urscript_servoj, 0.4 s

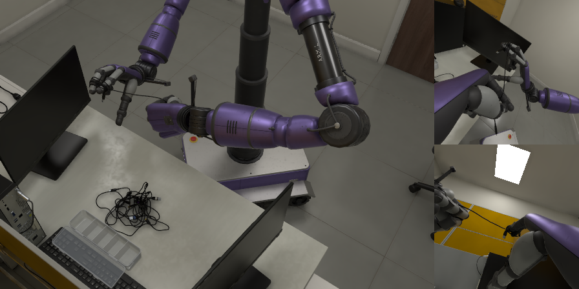R joints 24 2 -69 52 25 54 14, 645 259 1005, 44 88 -17, 26 6 96, 168, tips 26 -18 216, 42 186 217, 11 184 219, -17 71 115, -37 68 105. L joints -23 61 -18 120 92 -26 24, 410 275 1011, -22 -84 -50, -96 9 28, 0, tips 13 -87 212, 33 -75 215, 12 -79 110, -18 -75 98, -39 -73 89. Torso joints 766. Camera 471 1529 2286, -12 -62 -78, -98 17 2
servoj([0.4270, 0.0307, -1.2040, 0.9151, 0.4340, 0.9404, 0.2477]) # right
rq_move(0) # right
set_thumb([0.026, -0.018, 0.216]) # right
set_index([0.042, 0.186, 0.217]) # right
set_middle([0.011, 0.184, 0.219]) # right
set_ring([-0.017, 0.071, 0.115]) # right
set_little([-0.037, 0.068, 0.105]) # right
servoj([-0.4059, 1.0712, -0.3162, 2.0927, 1.6068, -0.4578, 0.4135]) # left
rq_move(255) # left
set_thumb([0.013, -0.087, 0.212]) # left
set_index([0.033, -0.075, 0.215]) # left
set_middle([0.012, -0.079, 0.110]) # left
set_ring([-0.018, -0.075, 0.098]) # left
set_little([-0.039, -0.073, 0.089]) # left
set_torso([0.766])

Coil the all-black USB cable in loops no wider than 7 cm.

servoj([0.4372, 0.0646, -1.2023, 0.9292, 0.3947, 0.8996, 0.1680]) # right
set_index([0.043, 0.191, 0.215]) # right
set_middle([0.010, 0.185, 0.219]) # right
set_ring([-0.018, 0.070, 0.115]) # right
set_little([-0.037, 0.069, 0.104]) # right
servoj([-0.3791, 1.0777, -0.3301, 2.0919, 1.5844, -0.4827, 0.4310]) # left
set_thumb([0.028, -0.102, 0.207]) # left
set_index([0.034, -0.063, 0.209]) # left
set_middle([0.011, -0.078, 0.110]) # left
set_ring([-0.017, -0.075, 0.097]) # left
set_little([-0.038, -0.074, 0.089]) # left
